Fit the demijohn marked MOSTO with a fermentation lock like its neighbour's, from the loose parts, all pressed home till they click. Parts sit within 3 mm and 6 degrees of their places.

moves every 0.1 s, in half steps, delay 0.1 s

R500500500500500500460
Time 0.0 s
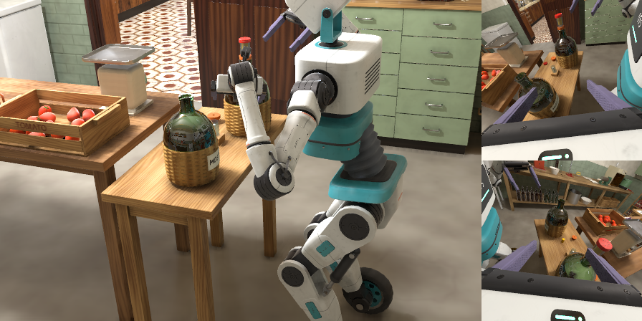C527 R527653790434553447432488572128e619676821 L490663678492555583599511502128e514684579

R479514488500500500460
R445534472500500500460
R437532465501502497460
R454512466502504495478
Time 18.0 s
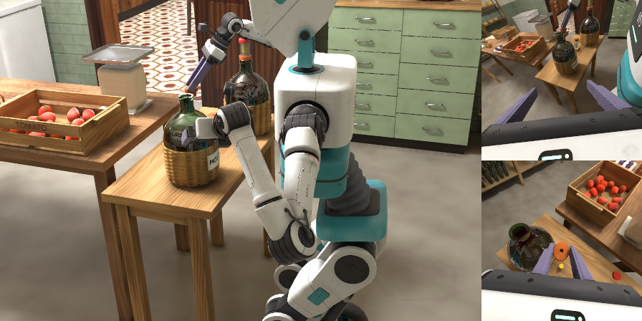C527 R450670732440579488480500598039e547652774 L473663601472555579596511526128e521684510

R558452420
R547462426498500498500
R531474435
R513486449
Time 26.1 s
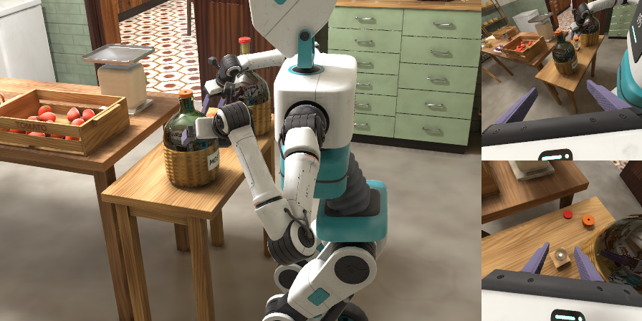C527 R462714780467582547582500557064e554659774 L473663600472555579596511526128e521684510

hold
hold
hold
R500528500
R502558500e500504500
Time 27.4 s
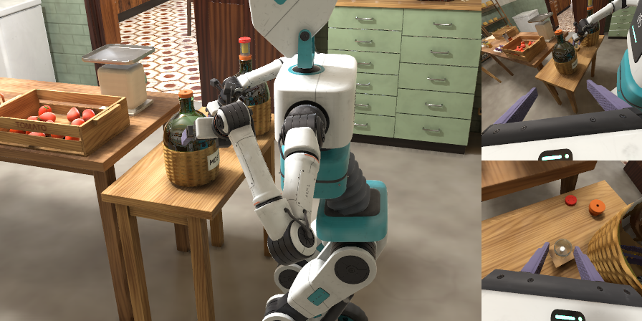C527 R462735780467582547582500557064e553663774 L473663600472555579596511526128e521684510

hold
R500498500500500500464
hold
hold
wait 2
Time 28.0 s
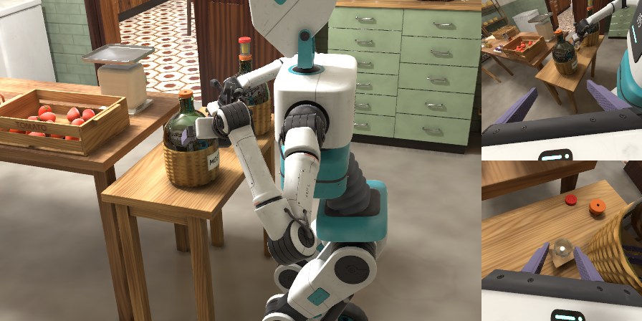C527 R462735780467582547582501557055e553663774 L473663600472555579596511526128e521684510

hold
hold
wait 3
R500488500
R500476500
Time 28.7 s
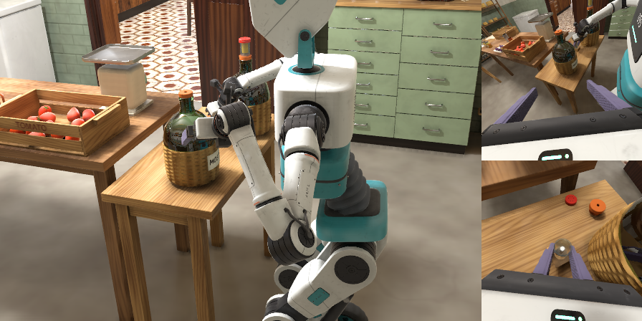C527 R462734780467582547582501557037e553662774 L473663601472555579596511526128e521684510

R500460500
R500448498500498500500
R494436487500488500500
R487430472500478500500
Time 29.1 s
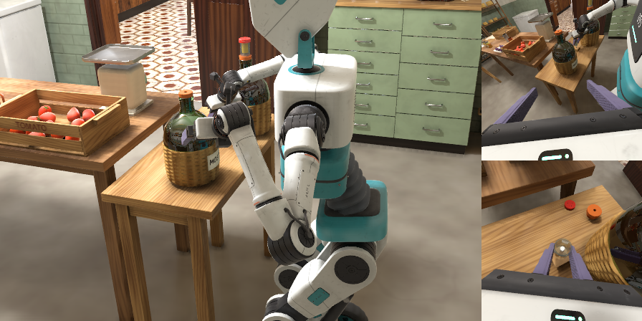C527 R462723779465582545580501560037e555660774 L473663600472555579596511526128e521684510

R482428448500470500500
R480432426500466500500
R482434416500466498500
R488434413500466498500
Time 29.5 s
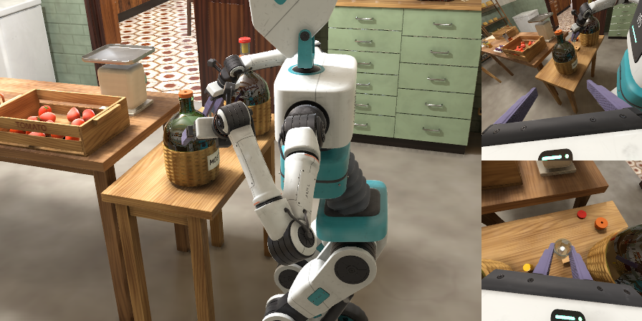C527 R458709767456582537565500576037e554657775 L473663600472555579596511526128e521684510

R494432414500464500500
R499432417500464500500e488482502
R503430418500464500500
R505426420500464500500
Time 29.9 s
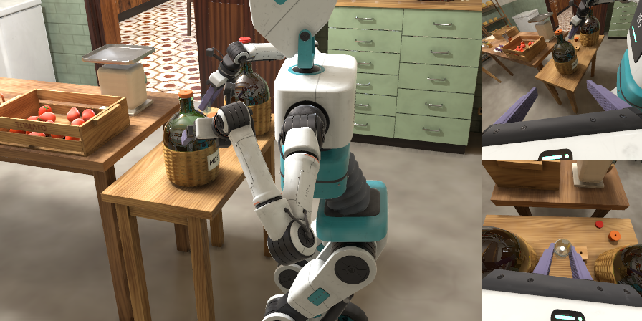C527 R458692746447582523540499592037e551654774 L473663600472555579596511526128e521684510

R510424423498466498500
R510422425498466498500
R511422427500464500500
R511420429500464500500
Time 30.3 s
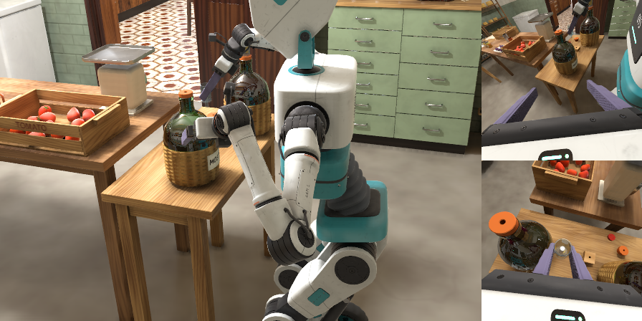C527 R460677731444582510517500598037e545651774 L473663600472555579596511526128e521684509

R511418429498464500500
R508420431498466498500
R505430440500470498500
R499442451500476500500
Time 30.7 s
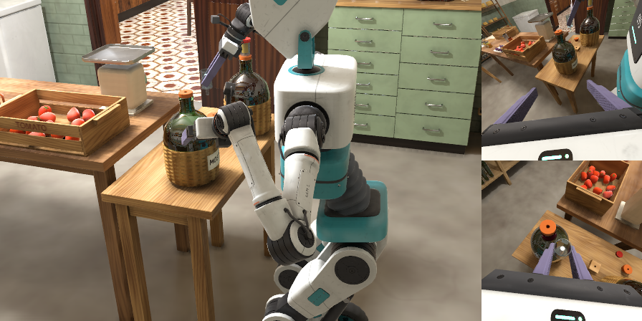C527 R463658714444582494488500599037e534645771 L473663600472555579596511526128e521684510

R492460467500486502500
R488476480
R490490490498500500500
hold
